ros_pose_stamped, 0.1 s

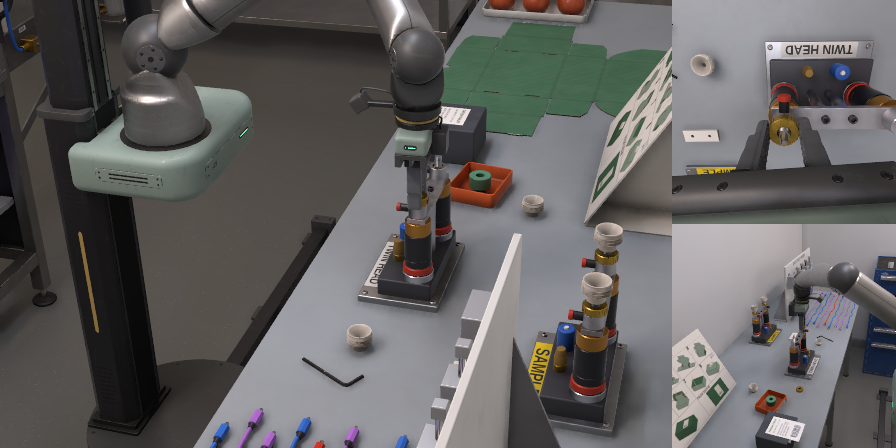R 564 -208 186, 0 0 -100, -8 100 0, 30. Base. Camera 940 -1644 999, -29 82 -50, 95 31 -4
pose: {position: {x: 0.5639, y: -0.2077, z: 0.1859}, orientation: {x: 0.040, y: -0.999, z: 0.000, w: 0.002}}
gripper: {position: 0.0296}
base: {forward: 0.0000, left: 0.0000, turn_left: 0.000}

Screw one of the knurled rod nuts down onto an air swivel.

pose: {position: {x: 0.5652, y: -0.2072, z: 0.1859}, orientation: {x: -0.035, y: -0.999, z: 0.001, w: 0.002}}
gripper: {position: 0.0396}
base: {forward: 0.0000, left: 0.0002, turn_left: 0.000}
